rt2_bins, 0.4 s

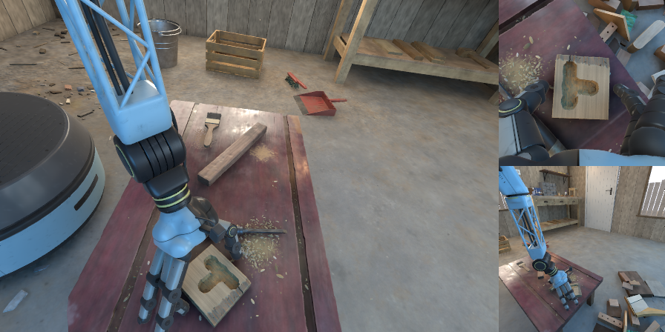R 735 -295 28, 40 -32 -86, -63 -78 0, 120, tips 0 -73 175, 30 125 156, 0 70 177, -30 125 156. Camera 757 -499 533, 6 72 -69, 99 3 13

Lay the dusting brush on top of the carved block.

0 128 129 127 128 128 128 52 128 134 130 128 128 128 128 127 129 128 128 128
